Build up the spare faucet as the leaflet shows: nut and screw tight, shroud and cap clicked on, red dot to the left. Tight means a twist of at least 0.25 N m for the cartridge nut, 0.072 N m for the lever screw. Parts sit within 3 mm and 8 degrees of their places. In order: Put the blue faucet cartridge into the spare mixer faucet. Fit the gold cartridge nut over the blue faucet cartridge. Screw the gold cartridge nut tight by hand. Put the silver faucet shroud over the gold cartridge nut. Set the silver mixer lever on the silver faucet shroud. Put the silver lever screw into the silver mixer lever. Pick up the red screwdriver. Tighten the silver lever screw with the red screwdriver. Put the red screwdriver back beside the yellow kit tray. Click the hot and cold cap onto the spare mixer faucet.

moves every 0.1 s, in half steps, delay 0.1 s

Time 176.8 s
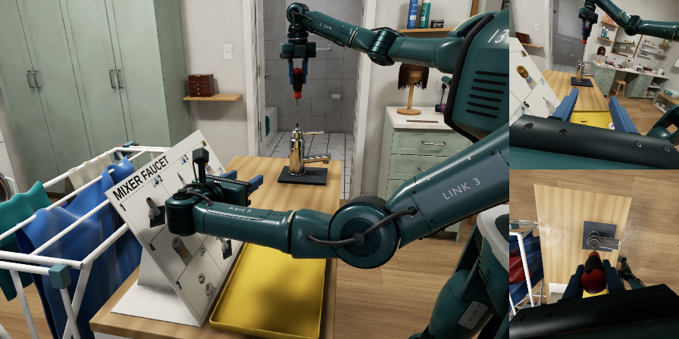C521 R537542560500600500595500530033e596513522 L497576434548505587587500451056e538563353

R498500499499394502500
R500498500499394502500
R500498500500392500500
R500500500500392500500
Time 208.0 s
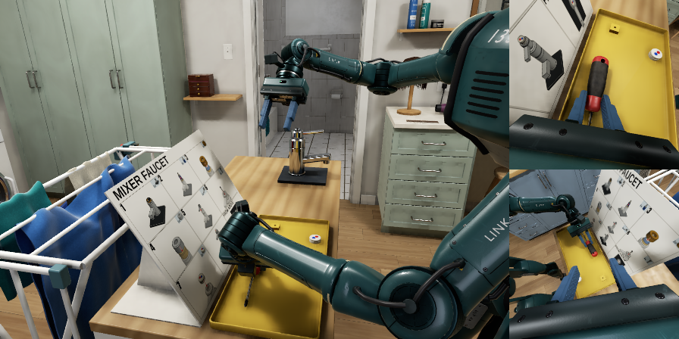C521 R512556463469576443412500548056e596535519 L500624419511576564598500482027e550577334

hold
hold
hold
hold
hold
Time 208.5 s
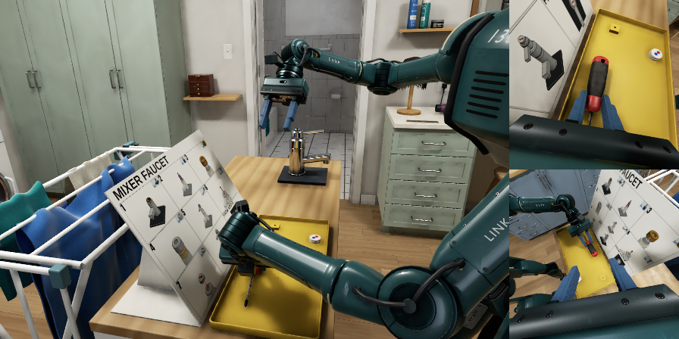C521 R512556463469576443412500548056e596535519 L500624419511577563598500482026e550577334

L500500500500500500517
hold
hold
hold
hold
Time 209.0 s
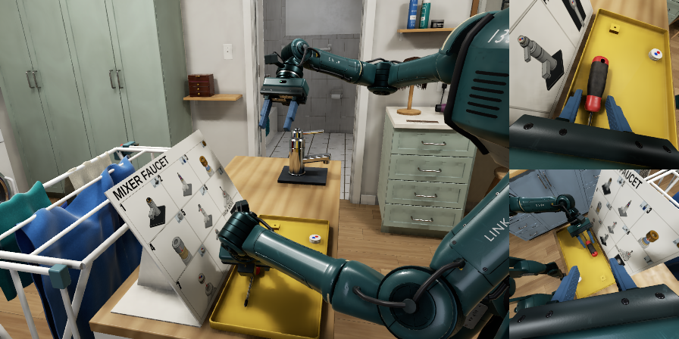C521 R512556463469576443412500548056e596535519 L500624419511577563598500482043e550577334

hold
R517522489502512496496 L502478492
R535550478506524494489 L508452486
R547574468507534492500 L526430487
R553590465507540490497 L543416492
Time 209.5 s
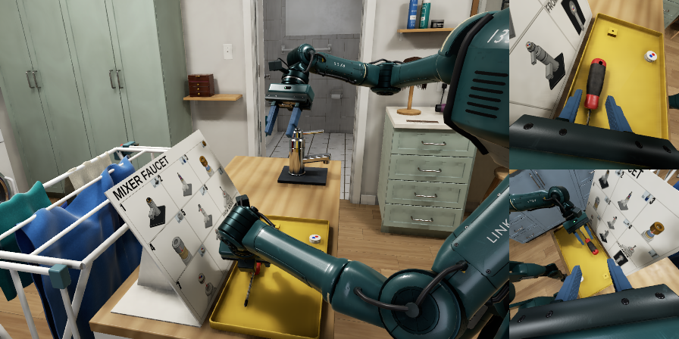C521 R517563460465579449419501558045e602536521 L502617417511577563598500483043e550577329

R552600467508544489500 L550414495
R550604470508548489500 L549420497e503498481
R546606475509552487500 L540436497e503500490
R543606476509554487500 L529454497
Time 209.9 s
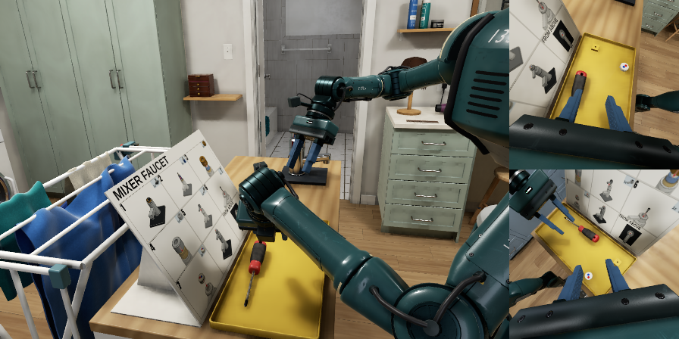C521 R529586453458585468444503582042e606544520 L512599416511577563599501483043e551576323

R538600480510550490500 L514476499
R535588482509542491500
R525564488506530494500
R515540494503518495500
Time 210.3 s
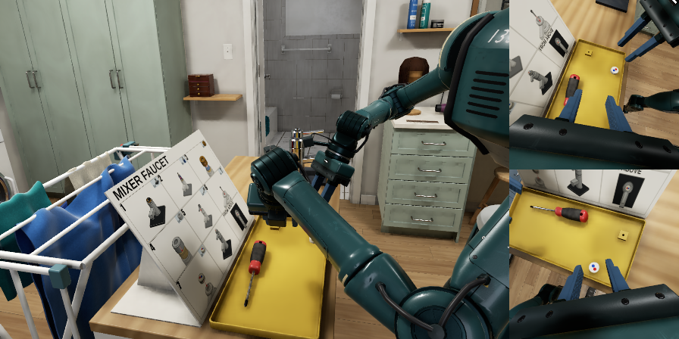C521 R537607448458590488475501597042e605556513 L515594415511577563598500483043e550576323

R506520497502510496500
R503508499
hold
hold
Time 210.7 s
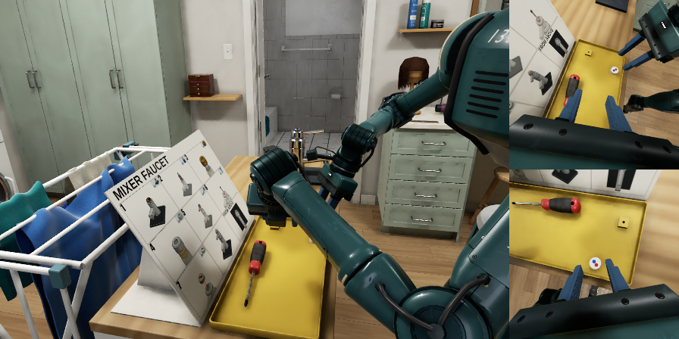C521 R538611447458591492481500598042e605558512 L515594415511577563598500483043e550576323

R500500500
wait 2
R495524497
R491548495
R492552493
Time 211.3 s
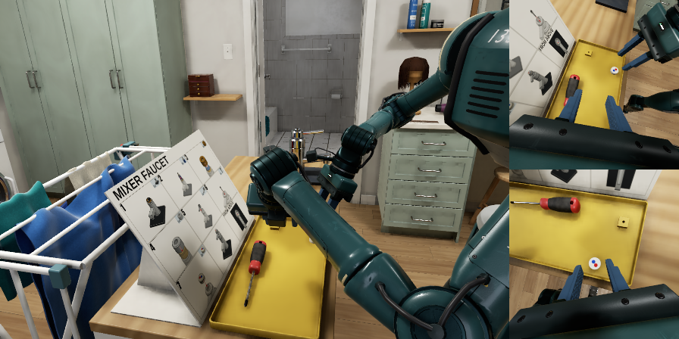C521 R538615447459591492481500598042e605560510 L515594415511577563598500483043e550576323

R494544494
R495536497
R496528498
R497514501
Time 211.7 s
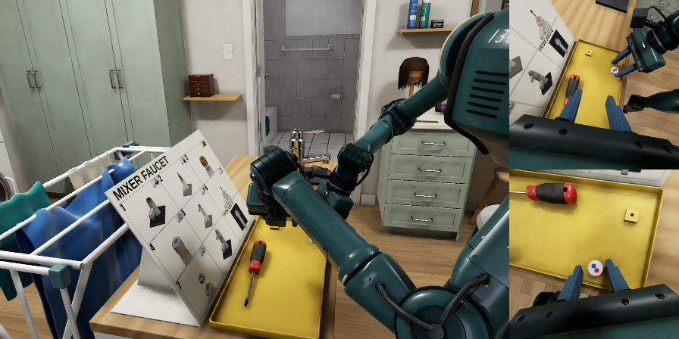C521 R536624446459591492481500598042e605564508 L515594415511577563598500483043e550576323

hold
R500500500
hold
R500500500500500500460
R500500500500500500460
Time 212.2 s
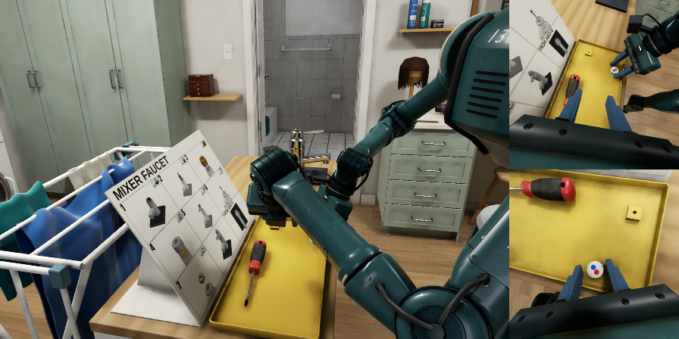C521 R536625446458591492481500598042e605564508 L515594415511577563598500482043e550576323

R500500500500500500462
hold
hold
hold
R499474506
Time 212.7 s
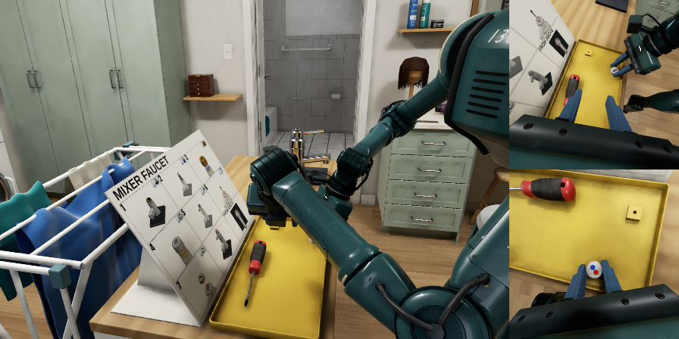C521 R536625446458591492481500598028e605564508 L515594415511577563598500483043e550576323

R498448517500506500500
R497440544500528500500
R494442574500552500500e510472524
R493442596500566500500
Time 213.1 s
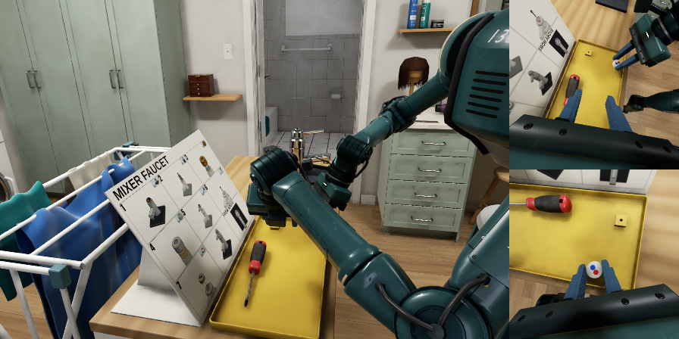C521 R535614453458591498496500600028e607559512 L515594415511577563598500482043e550576323

R493444605501570498500
R496446607501570498500
R495446609500570500500
R495450609500568500500
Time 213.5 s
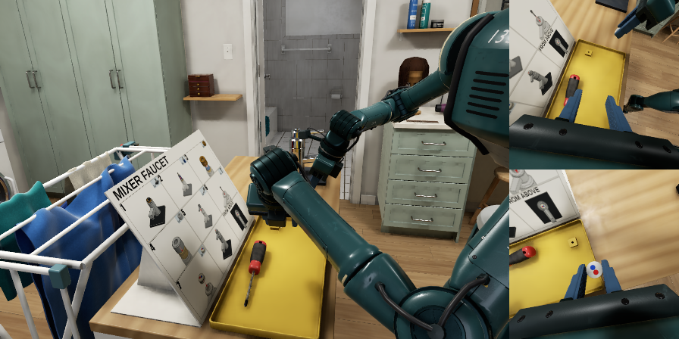C521 R534602477463591520547500588028e610552517 L515594415511577563598500482043e550576323

R494452611501564498500
R494456611501560498500
R495460609501560498500
R498464604501564498500
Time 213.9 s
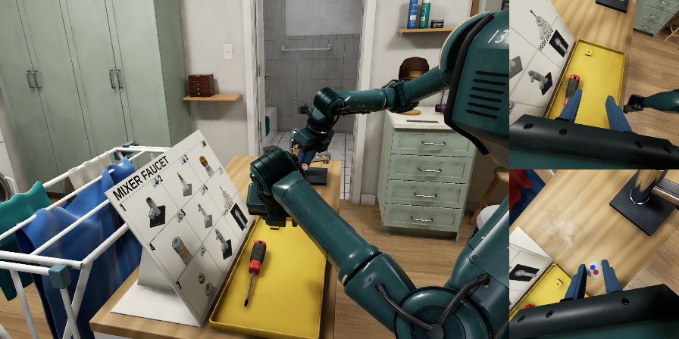C521 R533591501477591535583500555028e610547519 L515594415511577563598500483043e550576323

R500468596502568501500
R500470591502568501500e475484500
R499470595501568498500e467472502
R498472597501570498500e462464502
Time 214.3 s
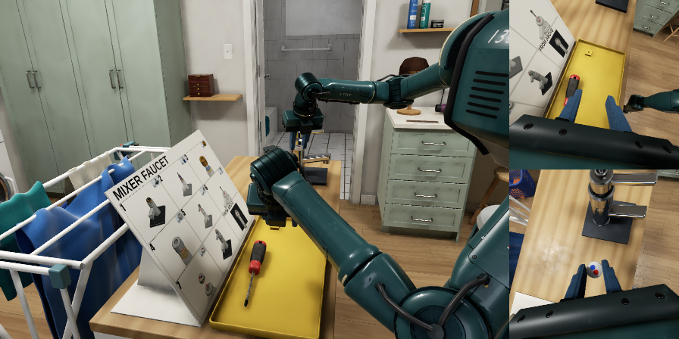C521 R533584524498591542600500505028e604543519 L515594415511577563598500483043e550576323

R497472598503570499500e458466498
R498474592502564501500e459466496
R496478582500554500500e457472490
R496484562502538501500e465482490
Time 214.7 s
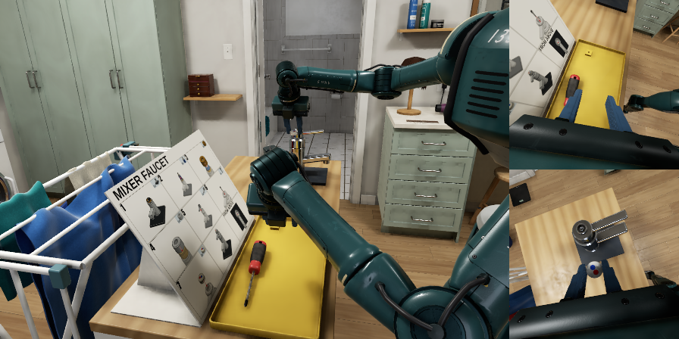C521 R533578545519591537589500455028e595536518 L515594415511577563598500483043e550576323

R498490538503524499500
R498496520503512499500
R500498509500504500500
hold
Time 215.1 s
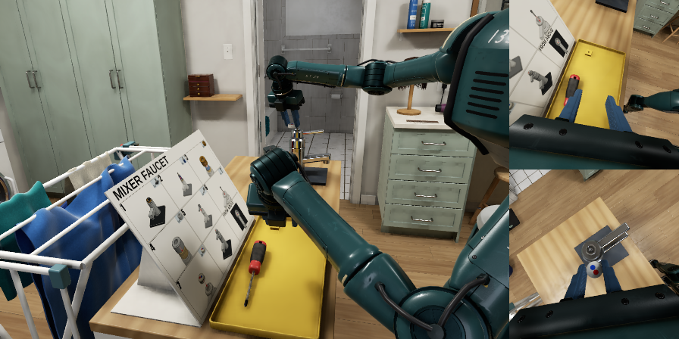C521 R533576553525591534580500440028e591534517 L515594415511577563598500483043e550576323

R500500500500500500500
hold
hold
hold
R511504517
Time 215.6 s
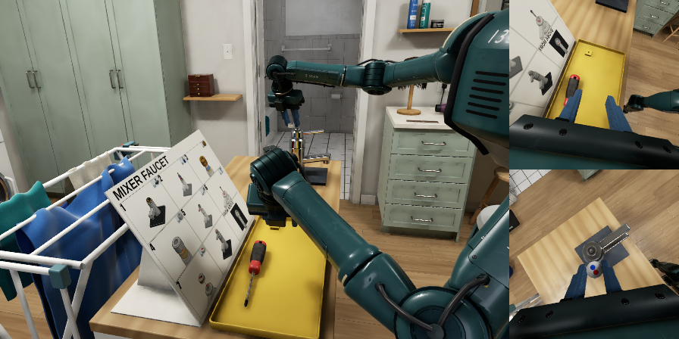C521 R533576553525591534580500440028e591534517 L515594415511577563598500483043e550576323

R523506533
R525512534499500502500
R520514527499498502500
R512510516
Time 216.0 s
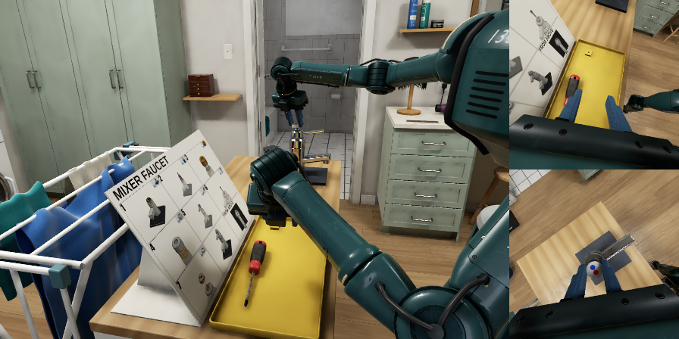C521 R537578559525591534581500441028e595534519 L515594415511577563598500482043e550576323

hold
hold
hold
R499502502
R499506502
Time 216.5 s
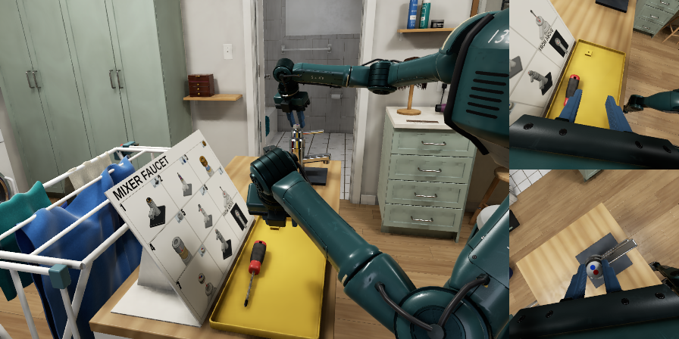C521 R538579560525591534581500441028e595534519 L515594415511577563598500482043e550576323

R498510499
R499510497
R500510500
R500512500
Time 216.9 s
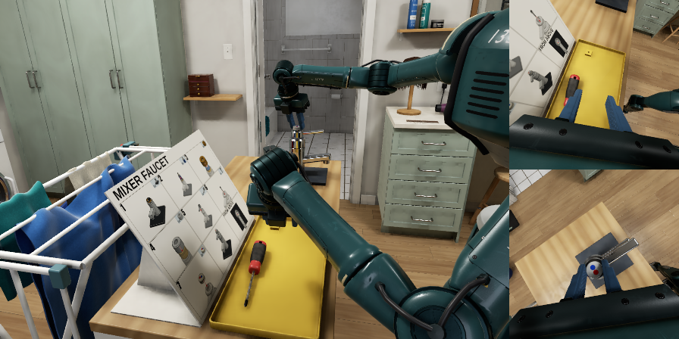C521 R538581560525591534581500441028e595535519 L515594415511577563598500482043e550576323

R500512500
R500518500
R500522500
R499502502500500500500
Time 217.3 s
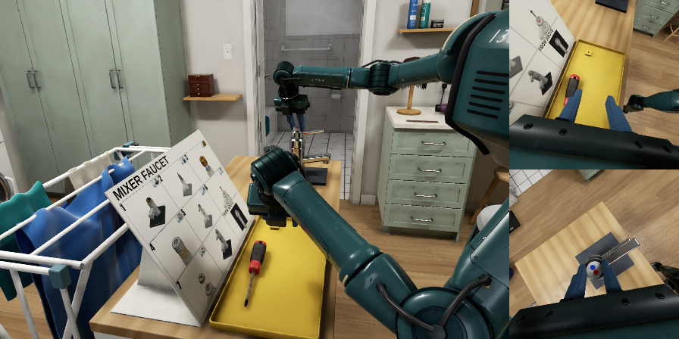C521 R538581560524590535581501441028e595535519 L515594415511577563598500482043e550576323

R499502502498500499500
hold
hold
hold
hold
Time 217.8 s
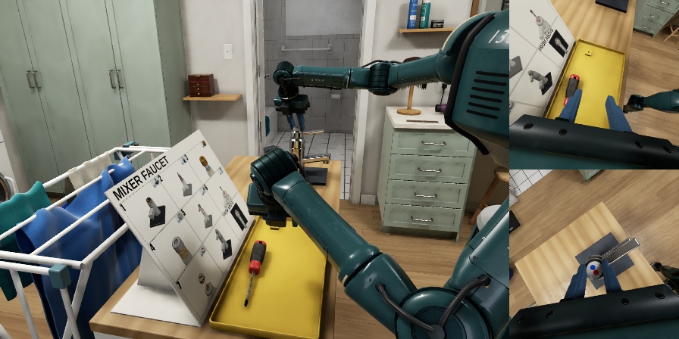C521 R538581560525591535581501441028e595535519 L515594415511577563598500482043e550576323

R498502499
hold
R498500499
hold
hold
R498500499498500499515
R498500499498500499514
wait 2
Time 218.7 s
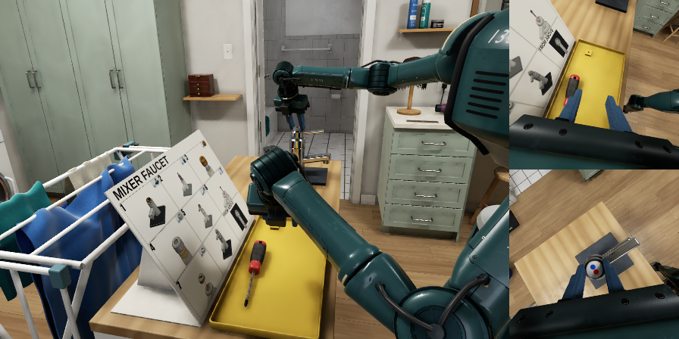C521 R538581560525591534581500441042e595535519 L515594415511577563598500483043e550576323

hold
hold
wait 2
R506476494501500503503
R515452485502500508512
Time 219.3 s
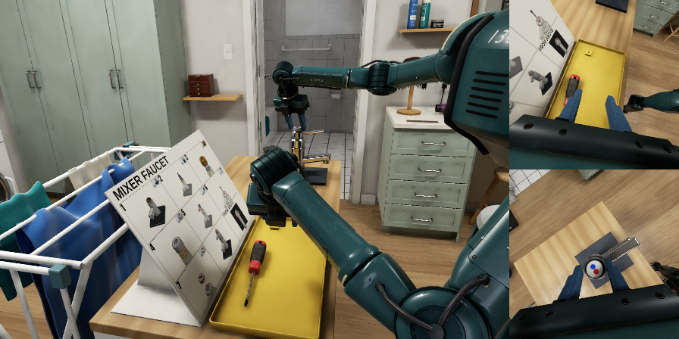C521 R538579559524591534581501441043e596535519 L515594415511577563598500483043e550576323

R537448479504500518500
R560456473506500526500
R577460471508502532506
R589460466509502534500
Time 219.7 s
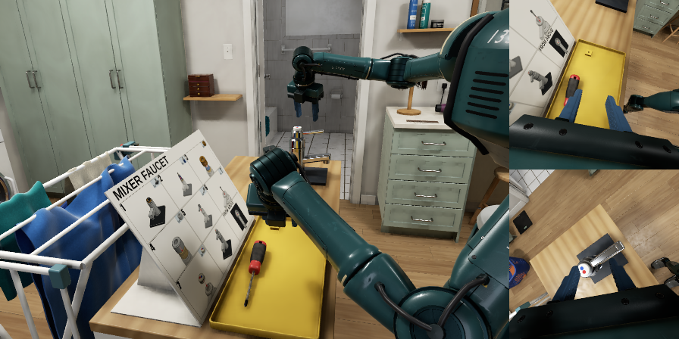C521 R550568553507592539579519442060e619529526 L515594415511577563598500482043e550576323

R591464463510500535500
R587468461510500535500
R574476465506500531500e620386458
R552486476502500522500e578430461
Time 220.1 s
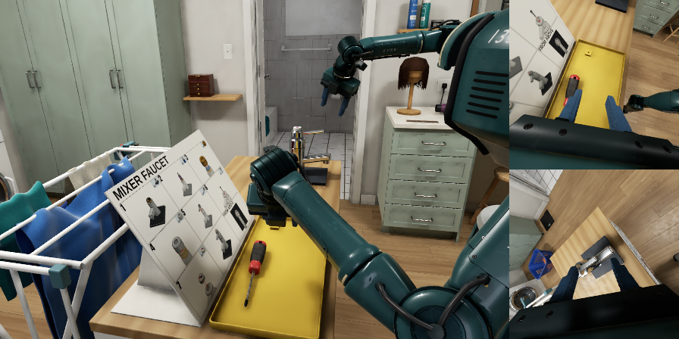C521 R569561545484587546571543444060e651504522 L515594415511577563598500482043e550576323

R530494487500502512500
R514500496
R504500500499500502500
hold
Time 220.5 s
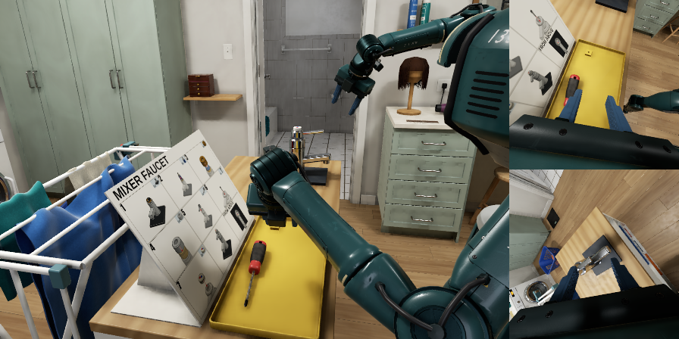C521 R573560543479586547568547444060e657499518 L515594415511577563598500482043e550576323

hold
hold
hold
hold
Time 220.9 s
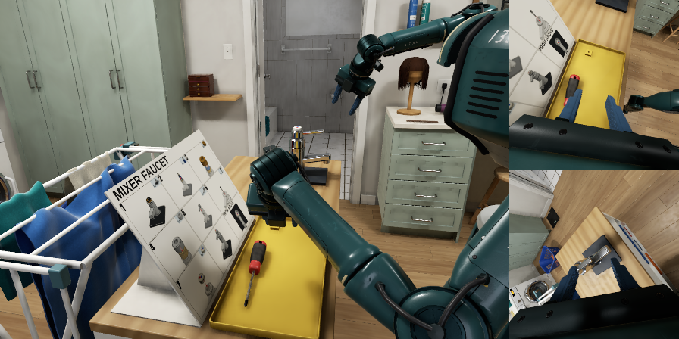C521 R573560543479586547568547444060e657499518 L515594415511577563598500482043e550576323

hold
hold
hold
hold
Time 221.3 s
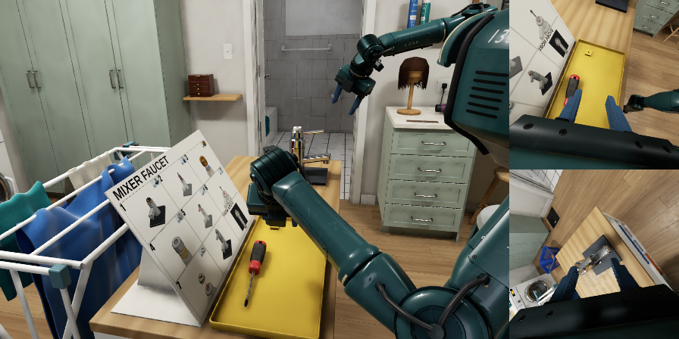C521 R573560543479586547568547444060e657499518 L515594415511577563598500482043e550576323

done
